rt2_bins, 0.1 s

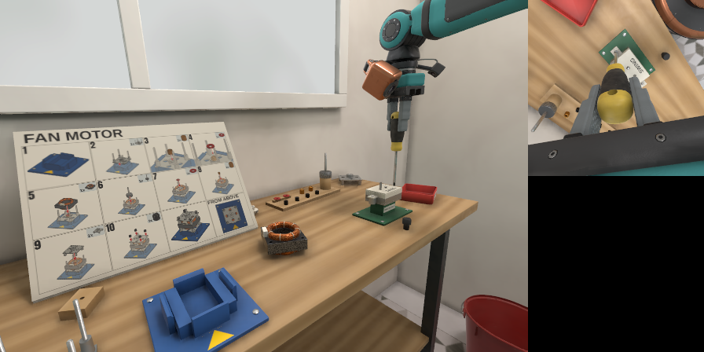R 520 6 230, 0 0 -100, -96 28 0, 32. Camera 72 581 262, 90 -38 -22, -40 -91 -5

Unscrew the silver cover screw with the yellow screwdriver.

0 127 128 128 129 128 170 203
